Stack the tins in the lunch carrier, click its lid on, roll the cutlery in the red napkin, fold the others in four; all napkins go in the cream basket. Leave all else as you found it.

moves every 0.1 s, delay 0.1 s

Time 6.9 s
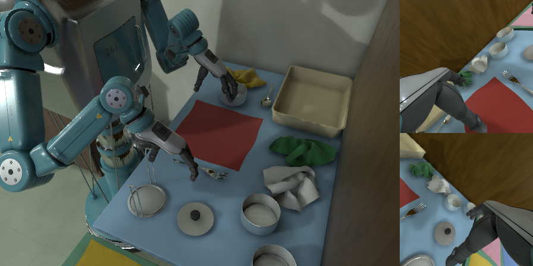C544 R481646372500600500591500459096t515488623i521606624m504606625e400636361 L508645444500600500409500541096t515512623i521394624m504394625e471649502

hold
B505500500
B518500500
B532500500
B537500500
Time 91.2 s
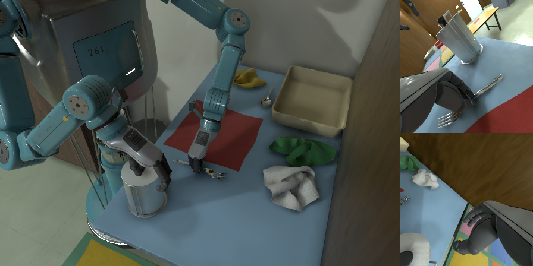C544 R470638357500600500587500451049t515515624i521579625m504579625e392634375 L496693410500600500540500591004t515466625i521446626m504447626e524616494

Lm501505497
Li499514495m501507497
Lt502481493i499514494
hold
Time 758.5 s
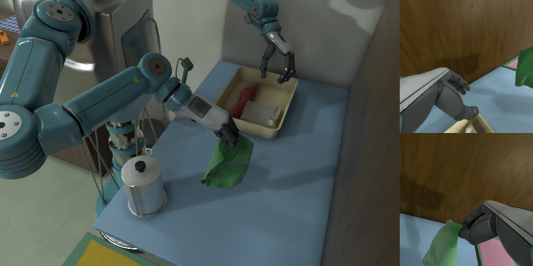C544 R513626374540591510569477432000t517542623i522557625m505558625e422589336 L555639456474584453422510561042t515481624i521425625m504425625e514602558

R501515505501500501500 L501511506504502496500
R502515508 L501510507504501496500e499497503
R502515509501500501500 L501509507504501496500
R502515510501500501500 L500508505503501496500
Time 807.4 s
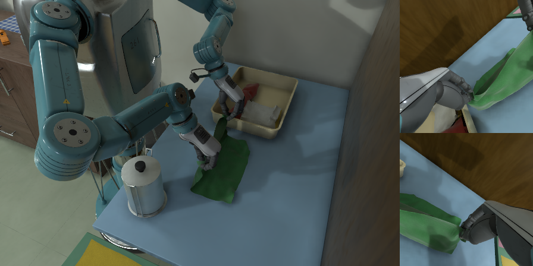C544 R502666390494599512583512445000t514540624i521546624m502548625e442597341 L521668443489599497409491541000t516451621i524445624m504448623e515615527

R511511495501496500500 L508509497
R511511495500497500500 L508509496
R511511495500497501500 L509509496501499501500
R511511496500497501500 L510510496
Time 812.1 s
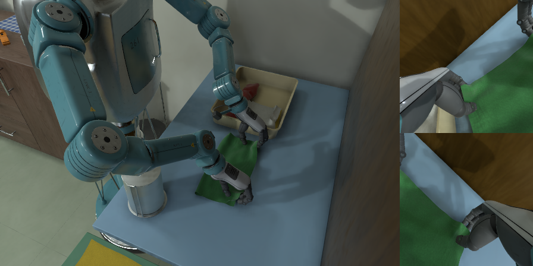C544 R523690381502600502593499462024t516527624i521566625m504566625e449607348 L541691434500600497406501535023t515472624i521434625m504434625e510622514

hold
R501500499500500499500 L501500500499500500500
R502501499 L502500500
R503501497500500499500 L504500500499500499500
R504500496499500499500 L506500499
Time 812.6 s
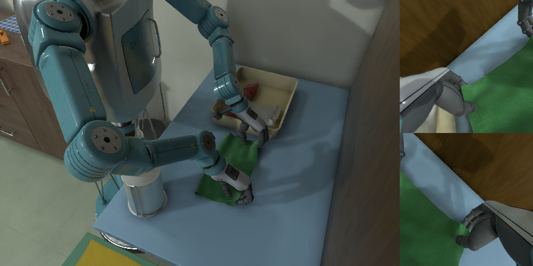C544 R524691380503600502593498462024t516527624i521566625m504566625e449607348 L542691434500600496406501535023t515472624i521434625m504434625e510622515

R506499495499500498500 L507499498499499498500
R507499495500500498500 L508498497
R507497495 L509497498500500498500
R508495495500500499500 L509495497
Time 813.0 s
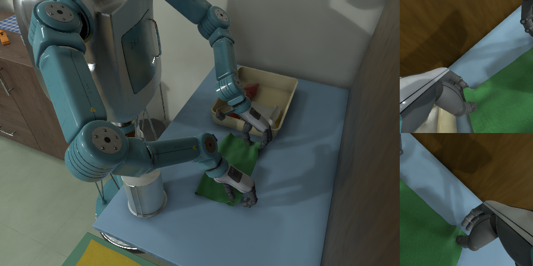C544 R527690378506600501593495462024t516527624i521566625m504566625e450607348 L545690433503600495406504534023t515472624i521434625m504434625e510621514

R507492496500499499500 L508492496499501499500
R505489497500498499500t500498500i500502500m500502500 L507489496499503499500t500502500i500498500m500498500
R502486498500495500500 L504487497500506499500
R500485500501493500500t500496500i500503500m500504500 L502485497501509500500t500502500m500498500
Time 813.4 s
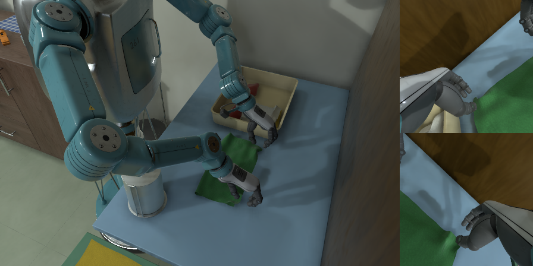C544 R529686376507600502594494466026t516526624i521568625m504567625e449605347 L548686431504600494408506538026t515473625i521433625m504433625e511619514

R497484501501491500500 L501483497501511500500t500503500i500497500m500497500
R495482502501489500500t500497500i500503500m500503500 L499482497501513499500i500498500e510484507
R494481503501488500500t500497500i500503500m500503500 L498481497501514499500t500505500i500496500m500496500
R494481503501488500500t500497500i500504500m500503500 L499481497501514500500t500502500i500498500m500498500
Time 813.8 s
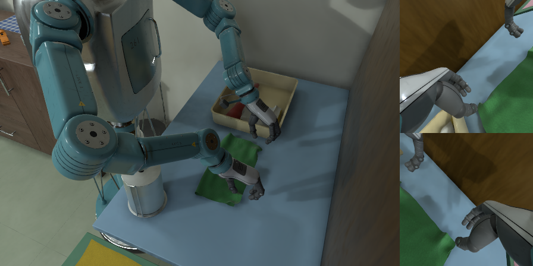C544 R527678377506600504598495481033t515523624i521571625m504571625e446599343 L548678430504600495417506555032t515476624i521430625m504430625e515613517

R494483504502489500500t500496500i500504500m500504500 L498483496501514500500t500505500i500495500m500495500
R495484504502489500500e494484493 L498484496501514499500t500502500i500498500m500498500
R494487506501488500500t500497500i500503500m500503500e496485495 L497487496501514499500t500504500i500496500m500496500
R493490507501487500500t500497500m500503500 L497490495501513500500t500502500i500499500m500499500
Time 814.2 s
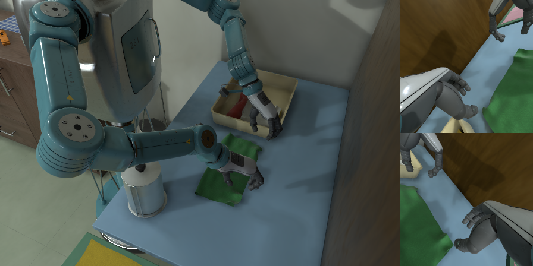C544 R525672379506600507600495495040t515519624i521575625m504575625e443594341 L547672429504600496428506569038t515480624i521426625m504426625e518609518

R493493508502487501500m500502500 L496493494501513500500t500503500i500497500m500497500
R493496508502487501500t500498500i500502500m500502500 L495496493501514499500i500499500
R493497509502487501500 L495496493501514499500t500503500i500498500m500497500
R493497510502487501500t500498500i500502500m500502500 L495496494501514499500i500498500
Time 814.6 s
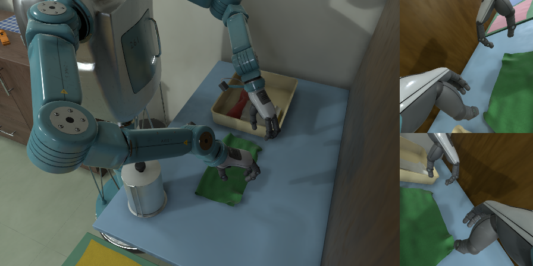C544 R521669383503599510598495517046t515517624i521577625m504578625e442589339 L545669426504600497446505584044t515483624i521424625m504423626e520604518

R493496510501487501500 L495496494501514500500
R493496510501487501500t500498500i500502500 L495496493501514500500t501502500i500498500m500499500
R493496510502487501500 L495495493500514499500m500498500
R493496509502487501500t500498500i500502500m500502500 L494497494501513499500t500502500i500498500
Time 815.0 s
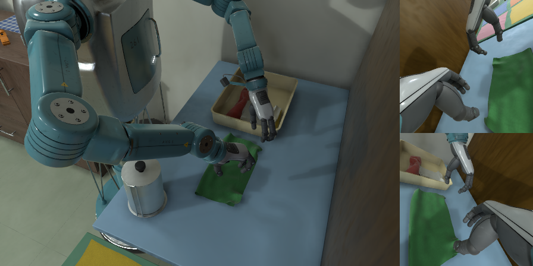C544 R519667387500599512594496533049t515515624i522579625m504579625e443585339 L543667423505600497462504592048t515485624i521422625m504422626e520601516

R494496508501488501500e505492501 L496497495501512499500t500502500
R495497507501490501500e500500500 L496497495501511500500e502493494
R496499506501493501500 L497498497500508500500e501494496
R497499504501495500500 L499498498500504500500
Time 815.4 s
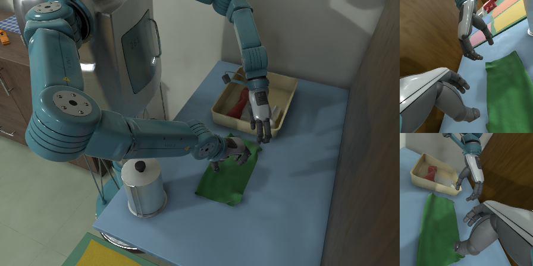C544 R516666390497599514587496549052t515514624i522580625m504581625e445582339 L541666421505600497480504598051t515486624i522420625m504420626e521598514

R498499503500497500500 L499499499500502500500
R499500501
hold
hold
R500501501500499500500 L499501499500501500500
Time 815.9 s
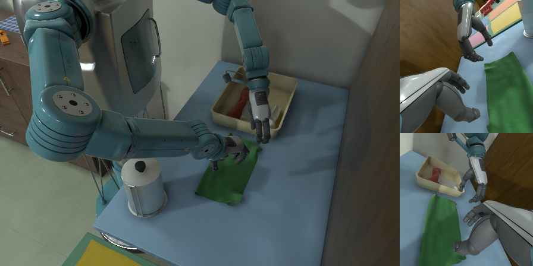C544 R516666391496599514586496551052t515514624i522580625m504581625e445582339 L541666421505600497481504598051t515487624i522420625m504420626e521598513

R499503503500498500500t500499500i500501500 L498503498500502499500t500501500i500498500m500498500
R499506507499495499500 L497506496500505499500
R498508510498493499500t500498500i500502500m500502500 L496508495501508499500t500502500i500498500m500498500
R498509513498491499500 L494509493501509498500
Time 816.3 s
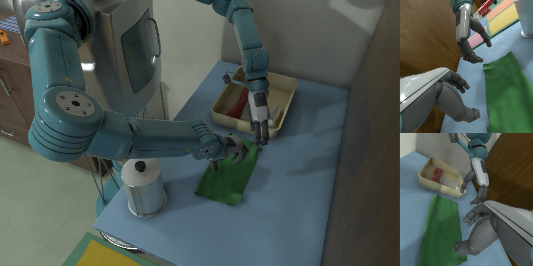C544 R515667393496599513583496555053t515513624i522581625m504581625e447583340 L540667419506600497487504599054t515487624i522419625m504419626e520599511

R498510514498489499500t500497500i500502500m500502500 L493511493500510498500t500502500i500498500m500498500
R498511515498489498500 L492512492500511498500
R497512515498489498500i499502500m500502500 L493511492500511498500t500502500i500498500m500498500
R497511515498489498500t500498500 L492511492500511498500
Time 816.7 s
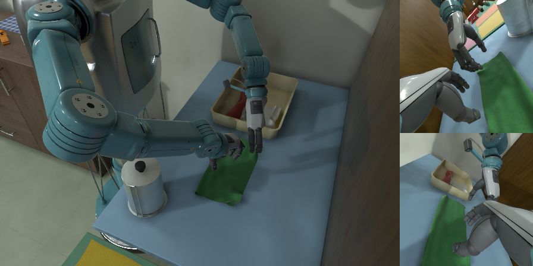C544 R514671398496599509575496566057t515511624i522583625m504583625e450585342 L538671417508600497500503600057t515489625i522417625m504417626e518602508

R497511515498489499500i500502500m500502500 L493512492500511498500t500503500i500498500m500498500
R498511515498489499500t500498500 L493512492500511498500
R498511515498489499500i500502500m500502500 L493511492501511498500i499498500m500498500
R498511515498489498500t500498500 L493511492501511498500t500502500
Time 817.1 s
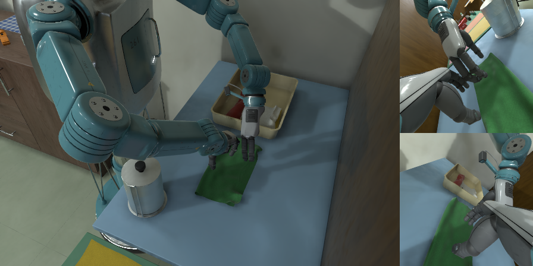C544 R513676405497600506563497578061t515509624i521584625m504585625e455589345 L535676413510599495517503599061t515491625i522415625m504415626e515607503

R497512515498489498500i500502500 L493512492500511498500i500498500m500498500
R498514515499490499500t501498500m501502500 L493514492500510498500
R500516514499492499500 L494516492500508498500
R501518512499495499500 L496518494500506499500
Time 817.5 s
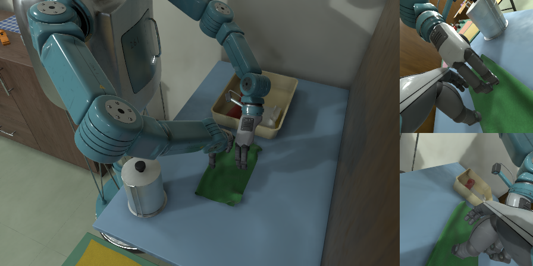C544 R512682411499600503549498587064t515507624i521586625m504586625e459594348 L532682410512599494532502595065t515493625i521413625m504413625e510611496

R501518510499497499500 L497518495
R501514507e508507508 L498514496
R501509504500499500500 L499510498
R502504501
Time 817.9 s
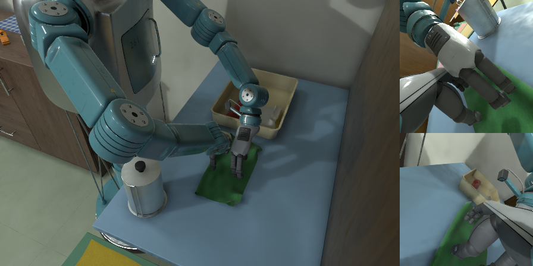C544 R513689415500600502545499589066t515507624i521587625m505587625e463598353 L530689407512599493537502593065t515493625i521413625m504413625e504614489

hold
R500500500 L500500500
hold
R499501500 L500501500
R499503501 L500503499501499501500
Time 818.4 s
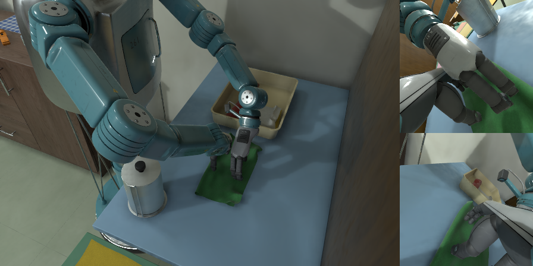C544 R513690416500600502544499590066t515507624i521587625m505587625e463599353 L530690407512599493537502593065t515493625i521413625m504413625e503614488

R498505501499500499500 L500505499501498501500
R499504500 L500504499501498501500
hold
hold
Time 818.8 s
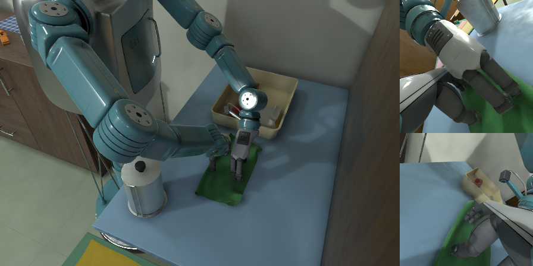C544 R513691416501600501544499590066t515507624i521587625m505587625e464600354 L530692407511599495535501594065t515493625i521413625m504413625e501614485

hold
hold
R499502500 L500501500
R499504500 L500503500
R500504500 L500504500
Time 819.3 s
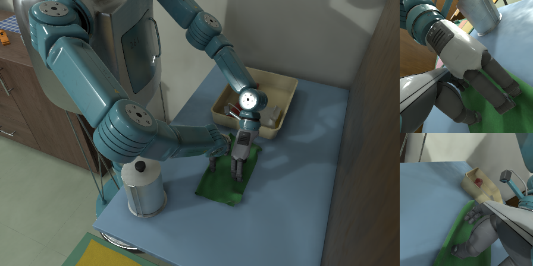C544 R513692416500600501544499590066t515507624i521587625m505587625e463600354 L530692407511599495535501594065t515493625i521413625m504413625e500614484

R501504500 L500504500
R500504500 L500505500
R500505500t499502500i500499500m500498500 Lt500498500i500502500m500502500
Rt499503501 Lt501493500i500504500
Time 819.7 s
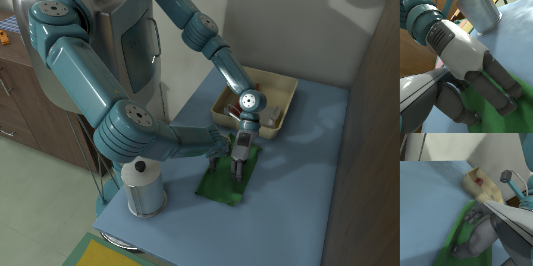C544 R513693416501600501544499590066t516505624i521587625m505587625e464601354 L530693407511599495535501594066t515494624i521414625m504413625e497613480

R499504499t499504501m499498501 Lt501485499i500508500m500505499
R499504499 Lt502480499i500512500m500506499
R499504499t499505500i500497500m500497500 L500504502t502481498i500513499m500507499
Rt499506500i500495501m500498500 Lt501489499m500507500
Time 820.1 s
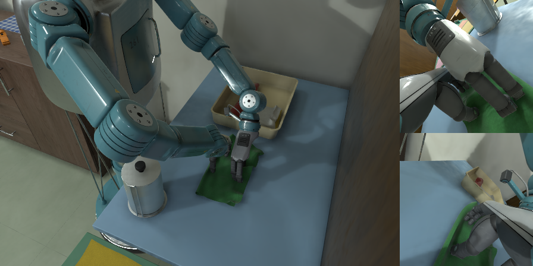C544 R513693416501600500544499590065t516506625i521586625m504585625e464601354 L530693406511599494535501594046t515480624i521421625m504419625e497613480

R499503500t500517499i500488500m500495499 Li500507499m500506500
R499503500t501529496i499482498m500491499 Lt499500500m500505500
Rt501529495i499481497m500490499 L500504502t499502500i500502500
Rt501519496i500487498m500490499 Lt500505501i500498501m500499500
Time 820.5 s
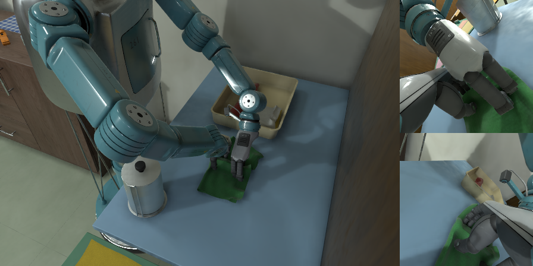C544 R513693416500600500544500590035t516525623i521571624m504578624e464600354 L530693406511599494535501594031t516473623i521429624m504426625e498614481

Rt500504500m500492500 Lt500510501i500493501m500495500
R500503499t499496502i500499501 Lt500513502i500491501m500493501
R500503499t499493502i500501501m500497501 L501505502t500512501i500490501
R499504499t499494502m500498501 Lt500511501i500491501
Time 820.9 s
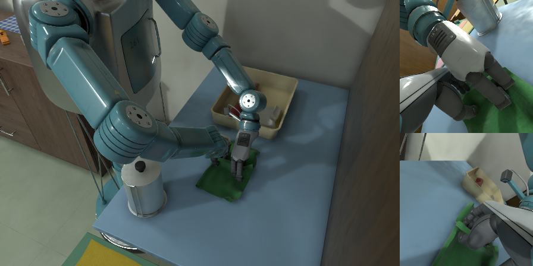C544 R513693416501600501544499590017t516534622i521562623m504569624e463601354 L530693406511599494535501594046t515482624i521422625m504420625e497613480

Rt499494502i500502501m500498501 L500505502t500510500
Lt500509500i501495500m500499500
R499505499t499495502i500502502 L501504503t500504500i501498500m500501500
Rt499492502i501505502m500503501 Lt500499500i501499500
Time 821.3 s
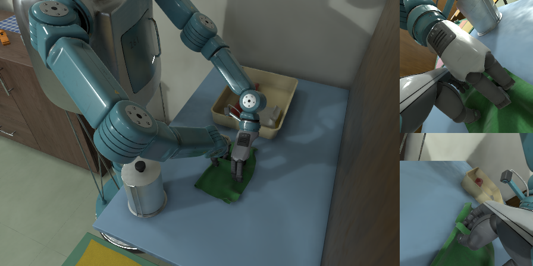C544 R513693416501600501544498590018t516532623i520562624m504567625e464601354 L530693407511599495535501594057t515490624i521418625m504419625e497613480

Rt499487502i501512502m500508501 L500504502t500488500i500506500m500503500
R498504498t499484502i501516501m500511501 L500505502t501479498i500513499m500506499
Rt500484501i500516500m500510500 Lt502472495i500518498m500508498
Rt500486501i500513500m500508500 Lt502481496i500514498m500507498
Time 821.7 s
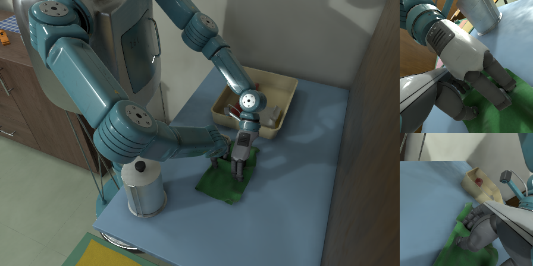C544 R513693416501600501544499590040t515521624i521576625m504577625e463601354 L530693407511599494535501594031t516472623i521427624m504425625e497614481

Rt500488500 Lt501493499i500507499m500506499
R499504499t500489500i500502500m500503500 Lt499503502i500501501m500504501
Ri500498500 L500504502t499506502i500499501
Rt501494500i500497500 L500505502t499505502
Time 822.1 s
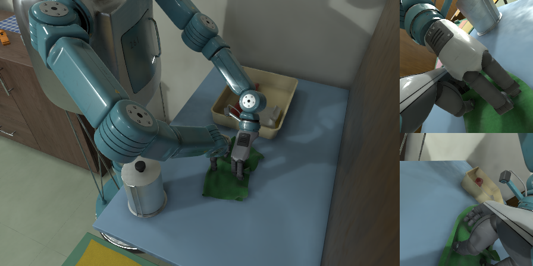C544 R513693416501600501544499590054t515512624i521582625m504581625e464601354 L530693407511599494535502594019t516466622i521434624m504431624e497614481

Rt501505500m500499500 Lm500502500
Rt501515499i500494499m500496499 Lt500503501i500498501m500501500
Rt502524497i500489499m500493499 L501505502t500504501
Rt502526496i500487498m500493499
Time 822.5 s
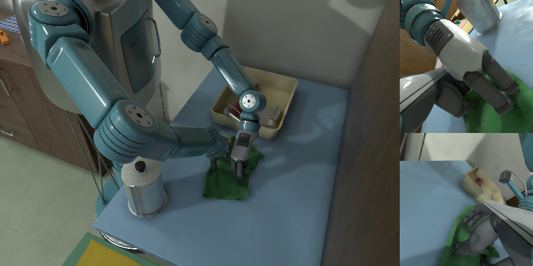C544 R513693416501600500544499590041t515521623i521575625m504578624e464601354 L530693406511599494535502594020t516469623i521435624m504432625e497613479

Rt501517497m500493500 Li500497501
Rt500505500i500495500m500495500 Lt499507502i500495502m500498501
R499503499t499497502i500499501 L501504503t499511502i500491502m500494501
R499504499t499495502i500501501m500498501 Lt499514501i501488501m500491500
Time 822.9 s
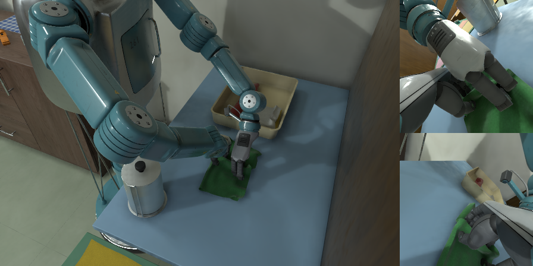C544 R513693416501600501544499590018t516536621i521567624m504571624e463601354 L530693406511599494535502594022t516470623i521434624m504431625e496613479

Rm500498501 L500505502t500513501i501489501
Rt499496502m500498501 Lt500511500i501490501m500496500
Rt499496502i500502501 Lt501509500i500492501
Rt500496501 Lt501508500i500492501
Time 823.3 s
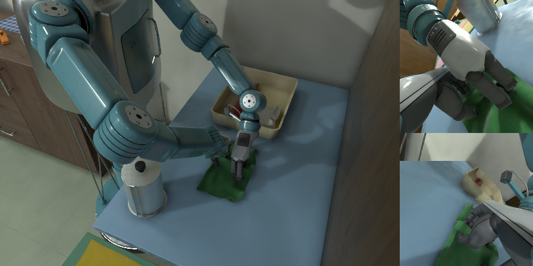C544 R513693416501600501544498590019t516534623i521567624m504569625e463601354 L530693406511599494535501594044t515484624i521425625m504423625e497613480

L500504502t501503501i500495501m500502500
Rt499493501i500503500m500501500 Lt500494500i500501500
Rt499492501 L500505502t501483498i500509499m500504499
Rt499489502i500505501m500504501 Lt502473495i500516497m500507498
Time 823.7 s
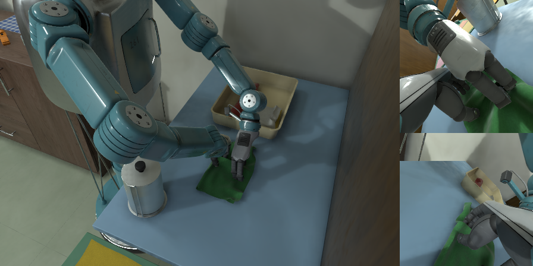C544 R513693416501600501544498590022t515531623i521568624m504569625e463601354 L530693407511599494535501594042t515482624i521424625m504425625e497613480

R499504498t500491502i500503501m500502501 L500504502500500500500t503471492i500519496m500508497
Rt500490502 L500504502t502478493i500516496m500509498
Rt500495501i500499500m500498500 Lt501488496i500510498m500507499
R498505499501500500500i500498500 L500503501t500497500i500505500m500505500
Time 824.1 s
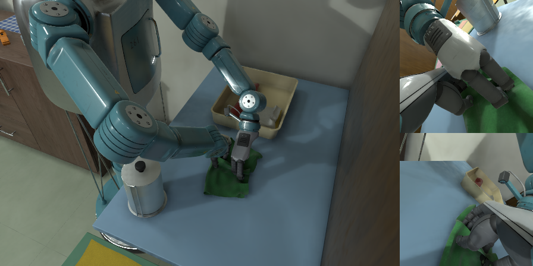C544 R513693416501600501544499590029t515527624i521570625m504570625e463601354 L530693407511599494535502594003t517456618i521441622m504435623e498614481

R498504499t500499501m500497500 L500504501t499499501
Rt500503500i500498500m500499500 Lt499501502i500503500m500502501
Rt501514497i500491498m500495499 Lt499502502i500502500
R499505499t502525492i499484495m500492497 L501505502500500500500i500501501
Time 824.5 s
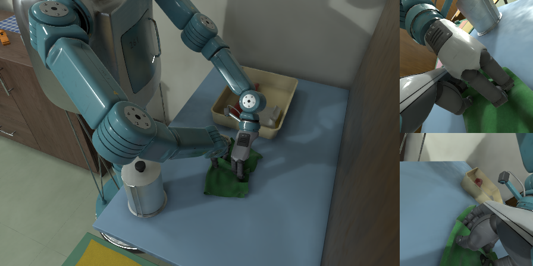C544 R513692416501600502544498590025t515528624i521568625m504568625e463601354 L530693407511599494535502594003t516458620i521442623m504438623e497614480

Rt503526491i499483495m500491497 L501504502i500502501m500502501
Ri500488496m500493498 Lt500498500m500502500
Ri500490497m500495499 Lt500494499i500503500m500503500
R499503500t502514494m500495499 Lt501487495i500508497m500505498
R499504500501500500500i499489497m500494499 Lt502484494i500510496m500506498
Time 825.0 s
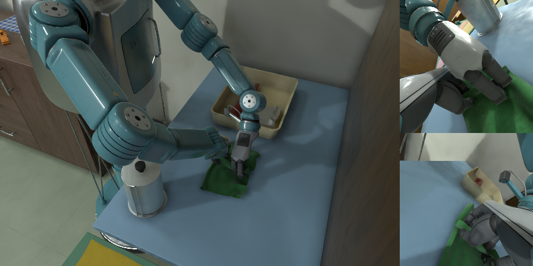C544 R513693416501600502544498590000t516544620i521558623m504560623e463602354 L530693406511599493535503594003t516460622i521444624m504440624e497614480

Rt502515493i499488496m500494498 L500504503500500500500t502482492i499513495m501507498
Rt502516493i500487496m501494498 Lt502482492
Rt502517493m501493498 Lt502481492i499514495
Lt502481491m500506497
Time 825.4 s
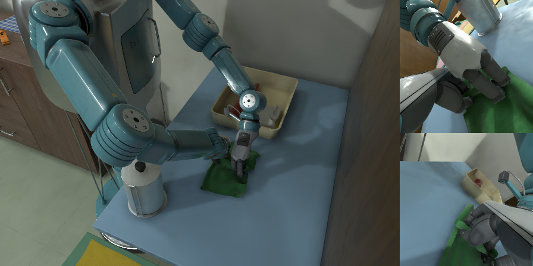C544 R513693416502600503544496590000t516543621i521557623m504559624e462603354 L530693407510599492535504594000t516458622i520444624m505443624e498615482

R499505499t502518492i499487495 L501505502t502480491i500515494
R499505499500500500500t502519492i498486495m500493497 L501505502500500500500i499515494m500507497
hold
R499504499m500492497 Lt501479491
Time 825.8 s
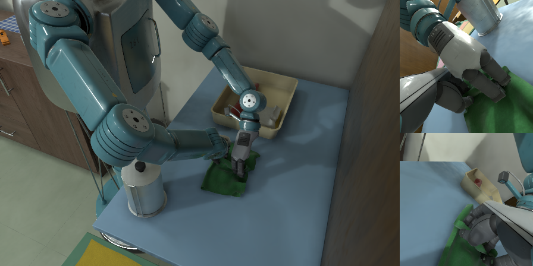C544 R513693416502600504544496590000t516543621i521557624m505559624e462603354 L530693406510599492535504594000t517458622i521444624m504444624e498614482

Ri500485494
Rt503520491
Lt502479490i499516493
hold
Lt502478490m500506497
hold
L501504502
hold
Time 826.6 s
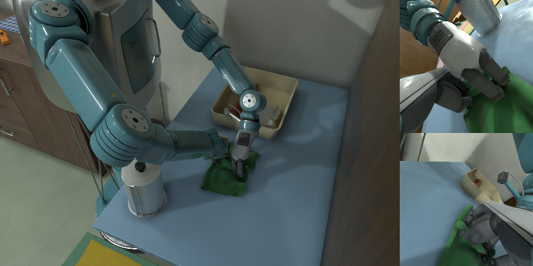C544 R513693416502600504544496590000t516543622i521558624m504558625e462603353 L530693406510599492535504593000t516458622i520444624m504445623e498614482

R499503499 L501503502
R499500499 L501500502
R499496500 L501496502
R499491501m500491496 L501491502
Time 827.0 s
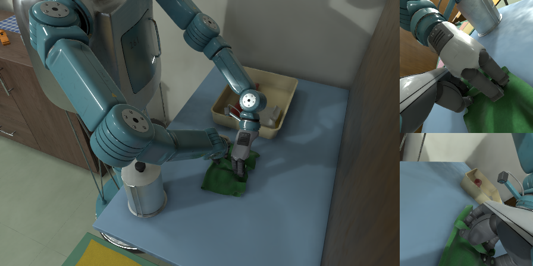C544 R513693416502600503544496590000t516543622i521558624m504558625e462602353 L530693407510599492535504594000t516458622i520444624m504445623e499615484

R500486501i499484493 L499486502t501484494i500513496m500504499
R499484501 L499484502t500492497i501508498m500501500
R500484501 L500483502
R500483502501500501500 L500483502t500491497m500502499
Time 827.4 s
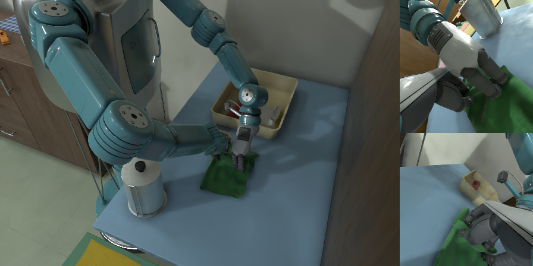C544 R513687416502600503544496590000t517543622i522558624m504558624e462598352 L530687408511599492535503594000t516459623i520444625m504445624e505614491

R501482503 L501482502
R501481503e502485497 L501481503501500501500
R501479504501500500500 L502479504
R503478504501501499500 L503478505
